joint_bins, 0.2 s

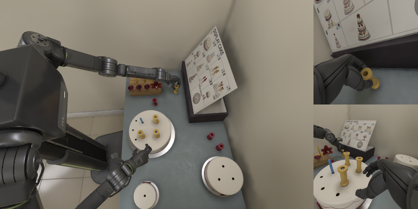R joints -26 43 -13 123 43 -30 30, 351 -157 172, 4 60 -80, 99 7 10, 44, tips 13 10 105, 20 67 105, 5 67 106, -8 33 55, -18 33 50. L joints 37 12 -32 43 6 -38 56, 650 219 66, 10 -19 -98, -89 -45 0, 14, tips 12 -23 105, 21 -50 106, 5 -50 105, -8 -33 50, -17 -31 46. Torso joints 855. Base. Camera 446 -340 953, 4 46 -89, 97 -23 -7

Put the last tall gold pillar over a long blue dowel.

128 128 128 128 128 128 128 142 128 128 128 128 128 128 128 128 128 128 128 128 128 128 128 110 143 126 180 141 105 115 0 128 128 128 128 128 128 128 128 128 128 128 128 128 128 128 128 128 128 128
